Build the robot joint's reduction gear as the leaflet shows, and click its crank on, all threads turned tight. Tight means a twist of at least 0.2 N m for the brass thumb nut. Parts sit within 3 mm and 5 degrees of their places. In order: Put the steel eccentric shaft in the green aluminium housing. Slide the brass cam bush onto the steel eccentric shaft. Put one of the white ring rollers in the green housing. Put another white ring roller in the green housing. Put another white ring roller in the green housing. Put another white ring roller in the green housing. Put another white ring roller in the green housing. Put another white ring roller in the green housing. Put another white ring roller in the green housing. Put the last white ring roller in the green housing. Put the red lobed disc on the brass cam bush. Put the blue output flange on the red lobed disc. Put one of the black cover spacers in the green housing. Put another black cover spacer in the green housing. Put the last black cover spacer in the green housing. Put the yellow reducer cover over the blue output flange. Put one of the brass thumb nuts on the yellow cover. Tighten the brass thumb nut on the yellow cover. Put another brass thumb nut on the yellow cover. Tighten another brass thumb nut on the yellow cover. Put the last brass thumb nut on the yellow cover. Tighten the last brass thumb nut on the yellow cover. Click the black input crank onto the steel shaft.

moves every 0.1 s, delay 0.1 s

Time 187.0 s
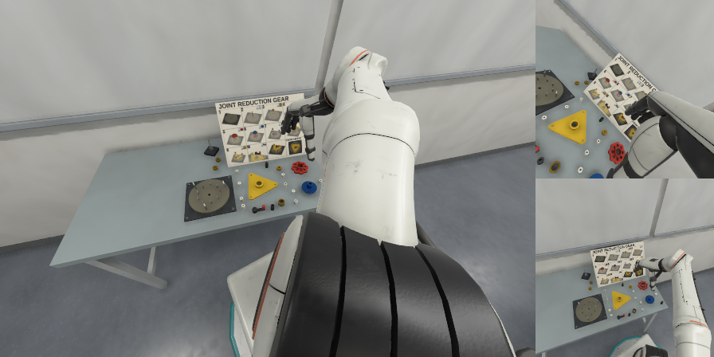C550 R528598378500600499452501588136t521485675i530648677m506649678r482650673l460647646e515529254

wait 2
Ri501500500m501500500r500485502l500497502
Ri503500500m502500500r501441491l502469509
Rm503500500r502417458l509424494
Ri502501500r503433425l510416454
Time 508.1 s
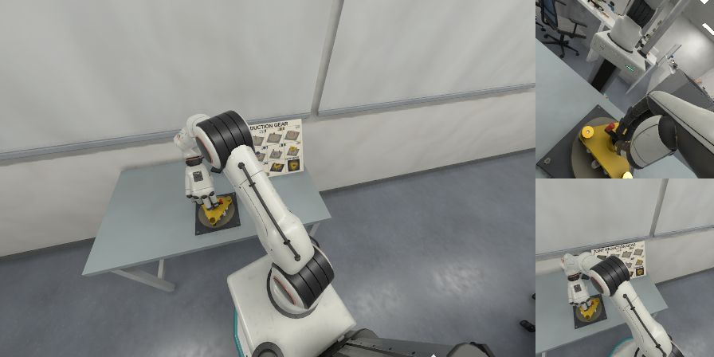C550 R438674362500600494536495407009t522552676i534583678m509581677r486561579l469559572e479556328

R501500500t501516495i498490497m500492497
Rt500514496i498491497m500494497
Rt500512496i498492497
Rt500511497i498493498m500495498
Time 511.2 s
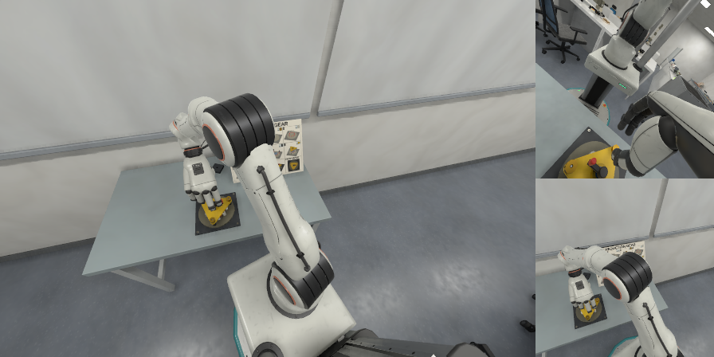C550 R446652353500600495537495407039t522536677i534596678m509596678r486557594l470555585e490542316

hold
hold
hold
hold
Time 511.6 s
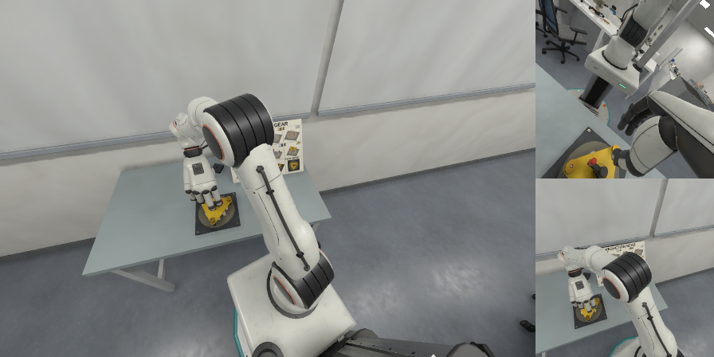C550 R447652353500600495537495407039t522536677i534596678m509596678r486557594l470555585e490542316

hold
hold
hold
hold
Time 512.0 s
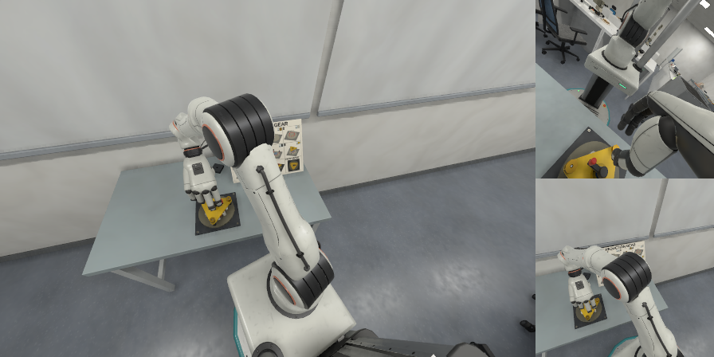C550 R447652353500600495537495407039t522536677i534596678m509596678r486557594l470555585e490542316

done
